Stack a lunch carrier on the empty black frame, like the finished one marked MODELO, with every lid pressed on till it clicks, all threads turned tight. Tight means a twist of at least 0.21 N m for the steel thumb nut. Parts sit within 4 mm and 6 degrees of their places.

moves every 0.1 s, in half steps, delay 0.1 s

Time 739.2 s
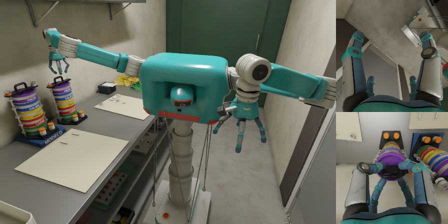C528 R338590544500600500409500458040t500473623i527500623m500527624r473500623e382543487 L556591372501600501405500531126t500573623i573500623m500427623r427500623e621561391

R585512571
R582522570
R580536569
R574550564
R569560559
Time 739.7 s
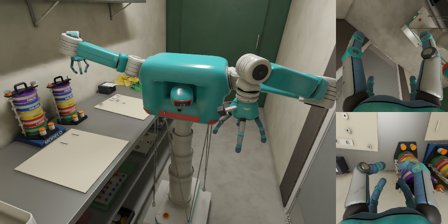C528 R362600564500600500409500458040t500473623i527500623m500527624r473500623e381543493 L556591372501600501405500531126t500573623i573500623m500427623r427500623e621561391

R566568556
R563574553
R560574551500498500500
R560574551
R561574553
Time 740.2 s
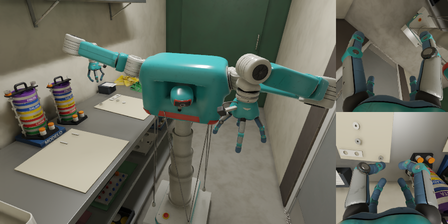C528 R379621578501600500410500457040t500473623i527500623m500527624r473500623e379545507 L556591372501600501405500531126t500573623i573500623m500427623r427500623e621561391

R561574553
R560576551
R560576551
R560574551
R562574551
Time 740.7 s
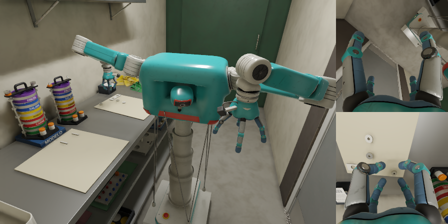C528 R396642591501600499410500457040t500473623i527500623m500527624r473500623e382550528 L556591372501600501405500531126t500573623i573500623m500427623r427500623e621561391

R560574551502498499500
R557568548
R549558542
R538544531
R524528520
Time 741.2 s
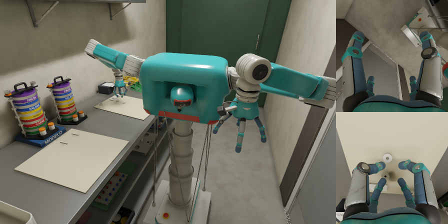C528 R410658602501600500410501456040t500473623i527500623m500527624r473500623e390559547 L556591372501600501405500531126t500573623i573500623m500427623r427500623e621561391

R511512509
hold
R500498500
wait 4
R499498498
hold
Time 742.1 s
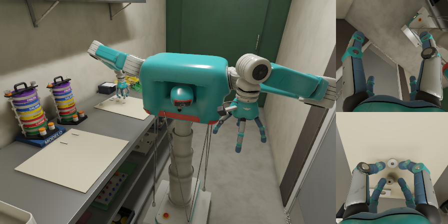C528 R410659603501600500410501456040t500473623i527500623m500527624r473500623e391560549 L556591372501600501405500531126t500573623i573500623m500427623r427500623e621561391

hold
hold
R500512500
R500528500
R500540500
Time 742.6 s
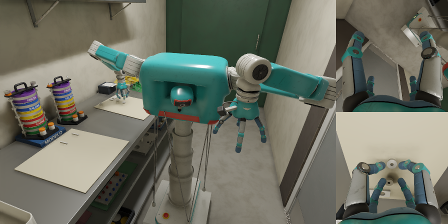C528 R410663602501600500410501456040t500473623i527500623m500527624r473500623e392561550 L556591372501600501405500531126t500573623i573500623m500427623r427500623e621561391

R500544500
R500538500
R500526500
R500512500
hold
